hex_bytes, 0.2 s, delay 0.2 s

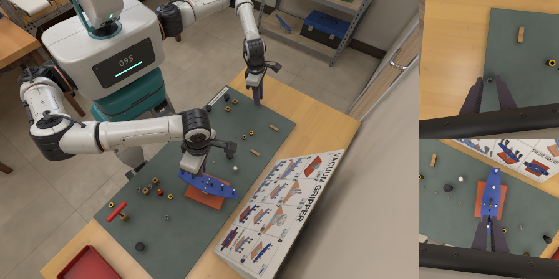R -39 695 301, -1 100 1, -39 0 -92, 9. L 205 814 695, 19 98 -8, -39 0 -92, 30. Base. Camera 863, -1 86 52, 100 2 0

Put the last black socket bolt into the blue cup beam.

803803874800800800FFF800800800800800800C48800800800
